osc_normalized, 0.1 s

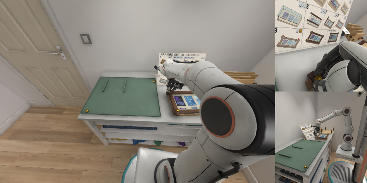R 609 -24 75, 0 1 -100, 67 -74 0, 12, tips 20 49 177, 34 80 177, 8 83 179, -15 61 80, -31 59 72. Base. Camera 21 168 609, 70 10 -71, 15 -99 0

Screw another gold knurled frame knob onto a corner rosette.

[0.003, -0.004, 0.000, -0.003, 0.000, -0.283, 1.00, 0.000, 0.000, 0.000, 0.002, 0.006, 0.002, 0.000, 0.000, 0.000, 0.000, 0.000, 0.000, 0.000, 0.000, 0.000, 0.000, 0.000, 0.000]
